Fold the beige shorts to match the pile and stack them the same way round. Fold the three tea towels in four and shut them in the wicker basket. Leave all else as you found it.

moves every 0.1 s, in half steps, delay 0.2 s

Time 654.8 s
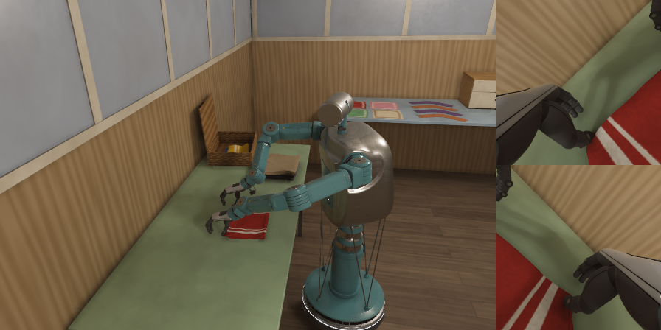C526 R463754668477597504404476514039t515520624i521574626m504575625e523675720 L451754607477597505595523480040t515481624i521426625m504425625e537683558

Rt500497500 L497504490
L497506488
L497506488t499502501
L498504487
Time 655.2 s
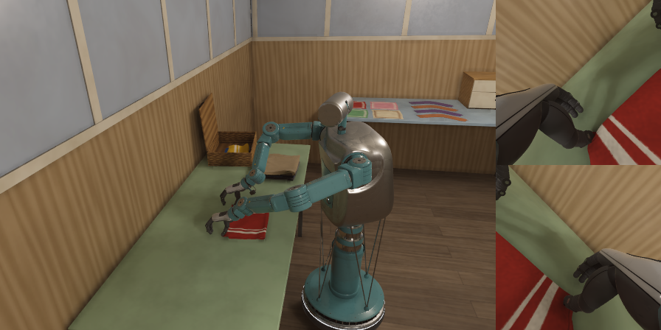C526 R463754668477597504404476514039t515520625i521574626m504575625e523675720 L451754606477597505595524480040t516480624i521426625m504425625e538683558

L498504486
R500504500501500502500 L498506486t498503500
Rt499497501 L496506487t497503500
L496506487
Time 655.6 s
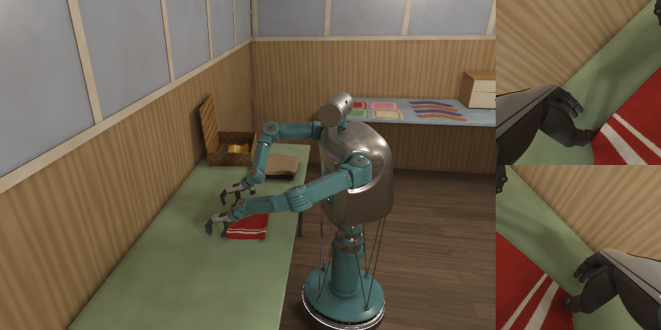C526 R463754668477597504404476514040t515520624i521574626m504575625e523675720 L451754604477597505595524480040t517480625i521426625m504425625e538683557

R499506503 L498504487t495504500
Rt498497500 L498504487
Lt494504500
Lt494504500
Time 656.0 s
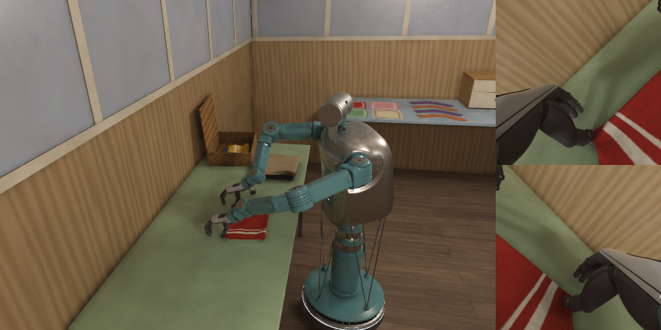C526 R463754668476597504404475514040t516519625i521574626m504575625e523675720 L451754602477597505595524480040t518480625i521426625m504425625e538683556

Lt493503500
Rt497497500
hold
Lt498502500
